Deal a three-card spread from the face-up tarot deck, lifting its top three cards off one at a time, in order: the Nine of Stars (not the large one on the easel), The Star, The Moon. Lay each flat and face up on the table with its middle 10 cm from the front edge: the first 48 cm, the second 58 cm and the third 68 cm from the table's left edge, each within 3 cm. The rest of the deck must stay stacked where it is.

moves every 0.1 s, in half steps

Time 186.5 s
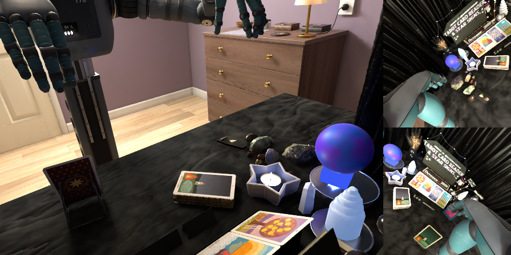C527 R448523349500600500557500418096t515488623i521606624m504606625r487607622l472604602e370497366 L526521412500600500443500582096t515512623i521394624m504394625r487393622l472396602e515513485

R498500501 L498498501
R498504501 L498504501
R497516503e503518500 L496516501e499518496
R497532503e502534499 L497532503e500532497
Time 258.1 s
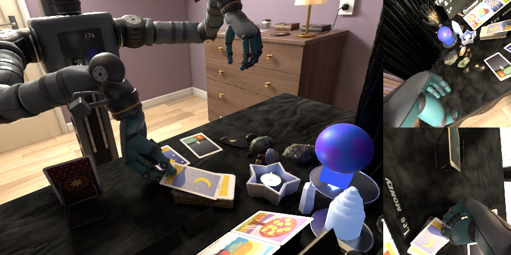C527 R485576353579557476446582516000t515541624i524556625m506555625r490541562l479540556e400542375 L532545435492599511443486581040t515481624i521426625m504426625r488425622l472423609e514531504

R510454497497500487500
R519452494497500490500
R516450497498500494500
R507452499
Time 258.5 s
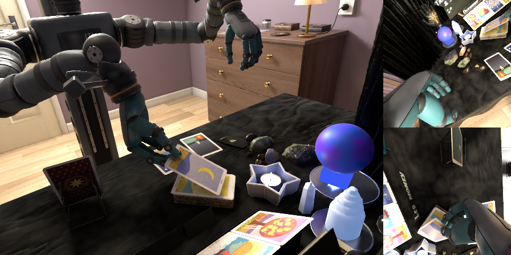C527 R488565352583550474452586514000t515542624i524555625m506554625r490541562l479540556e401538374 L532545435492599511443486581040t515481624i521426625m504426625r488425622l472423609e514531504

R500470500
hold
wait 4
R497500500
hold
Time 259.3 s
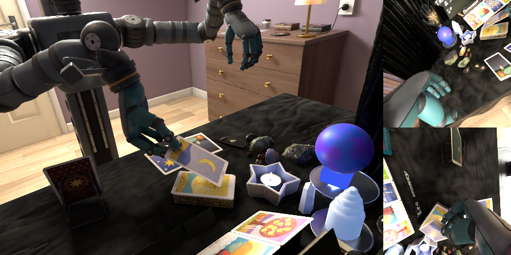C527 R489561352583550474452587515000t515542624i524555625m506554625r490541562l479540556e402536374 L532545435492599511443486581040t515481624i521426625m504426625r488425622l472423609e514531504

R498500501
hold
hold
R479502512500510500500
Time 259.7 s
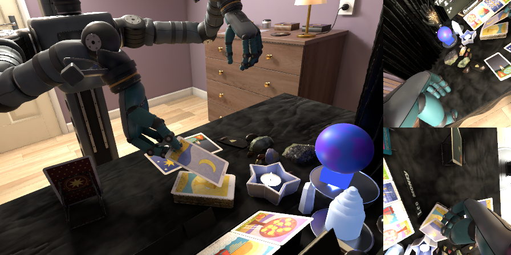C527 R489562352583550474452587515000t515542624i524555625m506554625r490541562l479540556e402536374 L532545435492599511443486581040t515481624i521426625m504426625r488425622l472423609e514531504

R459502526501520502500
R449504535503528503500t499503499r500500499l500500499
R443506541503532503500
R441506542503534503500e482524500
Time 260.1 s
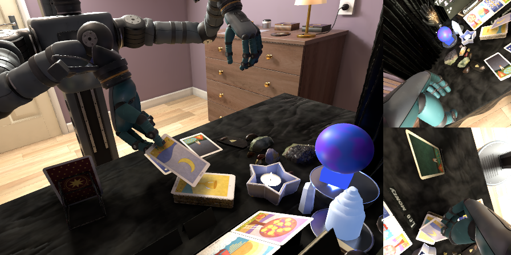C527 R479563359575552459454586525000t515542624i524555625m506554625r490541561l479540555e396540373 L532545435492599511443486581040t515481624i521426625m504426625r488425622l472423609e514531504

R441506542504536505500e486514499
R441506542504536505500e482494491
R441506539503534503500e478480487
R441506539503534503500e482474489
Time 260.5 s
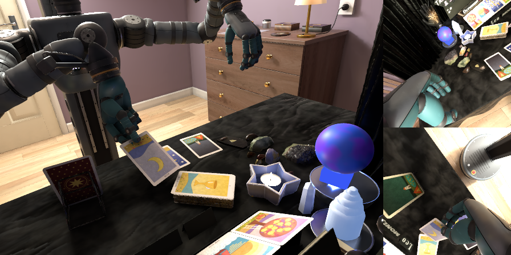C527 R466564367561554442461584538000t515542624i524555625m506554625r490541561l478540555e392540371 L532545435492599511443486581040t515481624i521426625m504426625r488425622l472423609e514531504

R444510539504534505500e487476490
R456526529504526505500e489484493
R473540518504516502500e489496496
R483542511507508505500e492496496
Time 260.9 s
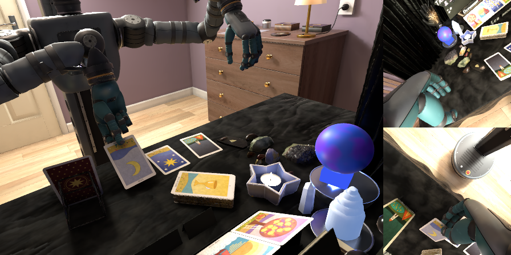C527 R456570373547557433467582546000t515542624i524555625m506554625r490541561l478540555e388536369 L532545435492599511443486581040t515481624i521426625m504426625r488425622l472423609e514531504

R488538510511502507500e497502500
R492532512511500507500
R490530513508500506500
R489524512
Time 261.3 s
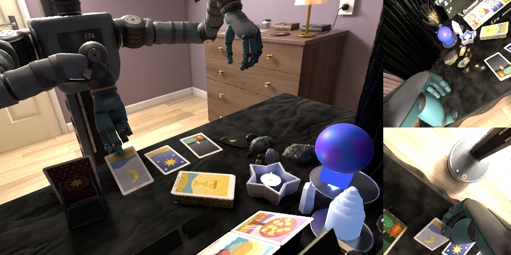C527 R454578376543564436464577552000t515542624i524555625m506554625r490541561l478540555e388538369 L532545435492599511443486581040t515481624i521426625m504426625r488425622l472423609e514531504

R491520511t500502499
R494512505t500501500i500499500m500499500
Rt500499500i500501500m500501500
Rt500499500i500502500
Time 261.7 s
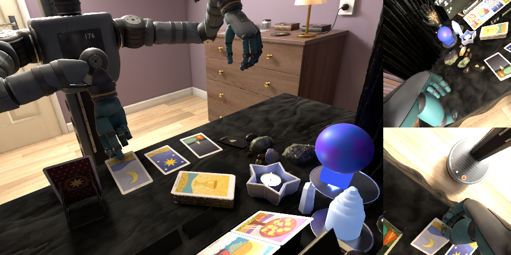C527 R453581377543564437463577552000t515541624i524556625m506555626r490541561l478540555e387540370 L532545435492599511443486581040t515481624i521426625m504426625r488425622l472423609e514531504

Rt500498500i500502500m500502500
Rt500498500i500503500m500502500
Rt500498500i500501500
Rt500497500m500501500r500500502l500500502
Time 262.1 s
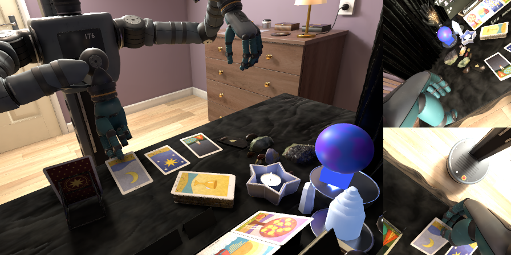C527 R453581377543564437463577553004t515539624i524558625m506557625r490541561l478540555e387540370 L532545435492599511443486581040t515481624i521426625m504426625r488425622l472423609e514531504

Rm500501500
Ri500500501r500500502l500500503
Rr500500502
Rt501499500
Rr500500502l500500501
R497500503
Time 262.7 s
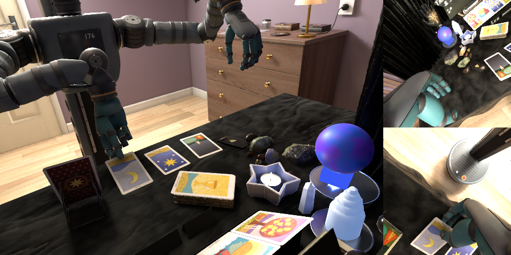C527 R453581377543564437463577553007t515536624i524558626m506558625r490541564l478540558e387540370 L532545435492599511443486581040t515481624i521426625m504426625r488425622l472423609e514531504

R492500509r500500502
R487500516l501499501
R484500519
R483498520
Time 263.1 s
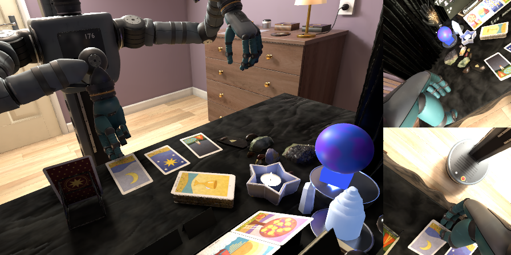C527 R452581379543564437463577552008t515535624i524558626m506558625r490541566l479539559e387540370 L532545435492599511443486581040t515481624i521426625m504426625r488425622l472423609e514531504

R483490523e499484496
R481480524e499470493
R486466517e502468493
R491462511e502466493
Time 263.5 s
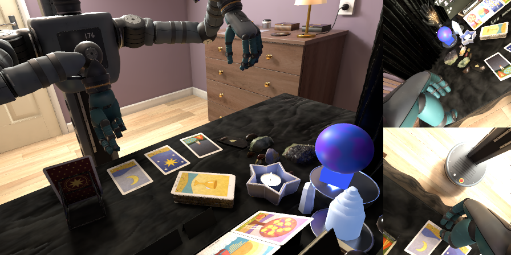C527 R448578384544564437463577552008t515535624i524558626m506558625r490540566l479539560e387535369 L532545435492599511443486581040t515481624i521426625m504426625r488425622l472423609e514531504

R495474504
hold
hold
hold
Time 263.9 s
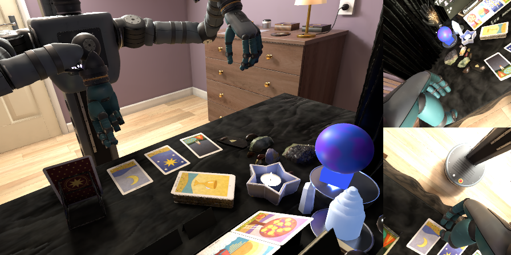C527 R448573385543564437463577553008t515535624i524558626m506558625r490540566l479539560e387532368 L532545435492599511443486581040t515481624i521426625m504426625r488425622l472423609e514531504

R497478503508500504500e500476497
R495456504516500510500t500497500i500502500m500503500e506450498
R495444504520500514500t500492500i500508500m500508500e504438499 Le500504497
R497442505523500515500t500487500i500513500m500513500e507444502
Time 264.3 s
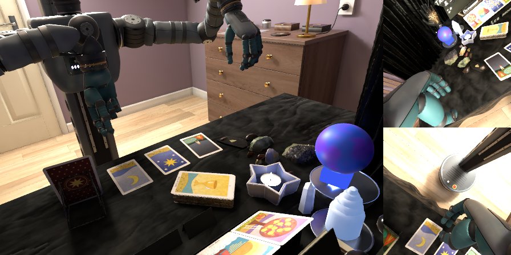C527 R447564386538575445457567561018t515530624i524564626m506564625r490540566l479539560e387523368 L532545435492599511443486581040t515481624i521426625m504426625r488425622l472423609e514531504

R495444504523500515500t500484500i500516500m500516500e510452505
R494446502521500516500t500483500i500517500m500517500e511456507
R497452503520500514500t500482500i500517500m500517500e509456508
R497462503519500513500t500482500i500517500m500517500e511460509
